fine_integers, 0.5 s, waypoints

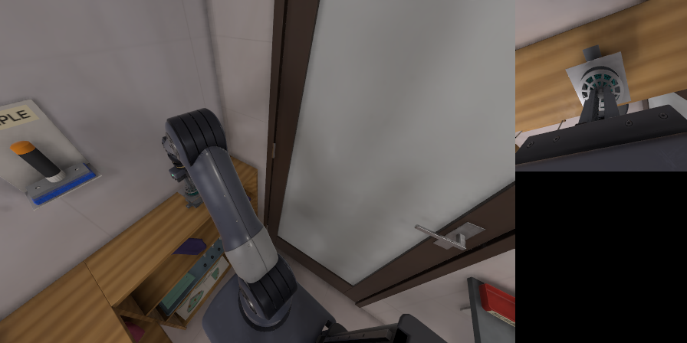R 578 -62 114, 1 0 -100, 14 -99 0, 12. Base. Camera -1 95 700, 50 -51 -70, -71 -70 0
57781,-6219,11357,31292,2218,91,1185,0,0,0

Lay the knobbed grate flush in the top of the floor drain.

57810,-6168,8750,31245,2208,-20,0,-15,6,1
